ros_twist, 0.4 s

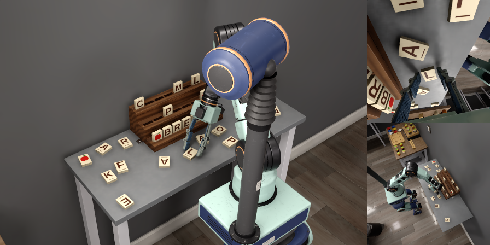R 418 -63 26, -15 49 -86, -96 -29 0, 53. Base. Camera -667 789 1245, 63 -47 -62, -59 -80 0

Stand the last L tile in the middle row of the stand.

twist: {linear: {x: 0.000, y: 0.000, z: 0.000}, angular: {x: -0.02, y: 0.00, z: 0.00}}
gripper: {position: 0.030}
cmd_vel: {linear: {x: 0.000, y: 0.000}, angular: {z: 0.000}}
